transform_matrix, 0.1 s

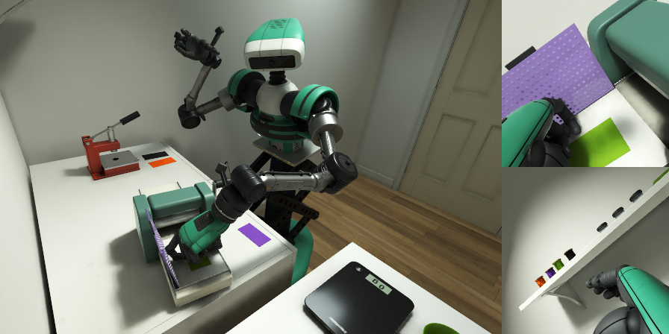R 422 -19 1280, 28 96 3, 87 -27 42, 96, tips 15 -12 123, 21 106 124, 4 106 125, -13 107 122, -28 104 102. L 664 380 858, -4 -11 -99, -98 22 2, 31, tips 15 -16 107, 16 -79 108, 6 -45 65, -10 -42 58, -22 -41 53. Camera 874 792 1325, -58 -67 -45, -78 63 7
right matrix: -0.412 0.867 0.280 0.422 0.092 -0.266 0.960 -0.019 0.907 0.421 0.029 1.280; gripper: 0.096; thumb: 0.015 -0.012 0.123; index: 0.021 0.106 0.124; middle: 0.004 0.106 0.125; ring: -0.013 0.107 0.122; little: -0.028 0.104 0.102
left matrix: -0.213 -0.976 -0.042 0.664 -0.970 0.216 -0.112 0.380 0.119 0.017 -0.993 0.858; gripper: 0.031; thumb: 0.015 -0.016 0.107; index: 0.016 -0.079 0.108; middle: 0.006 -0.045 0.065; ring: -0.010 -0.042 0.058; little: -0.022 -0.041 0.053

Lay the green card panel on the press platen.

right matrix: -0.412 0.867 0.280 0.422 0.093 -0.266 0.960 -0.019 0.906 0.421 0.029 1.280
left matrix: -0.212 -0.977 -0.018 0.662 -0.971 0.212 -0.107 0.380 0.109 -0.005 -0.994 0.872; thumb: 0.016 -0.016 0.107; index: 0.015 -0.079 0.108; middle: 0.006 -0.044 0.068; ring: -0.010 -0.041 0.060; little: -0.022 -0.040 0.055
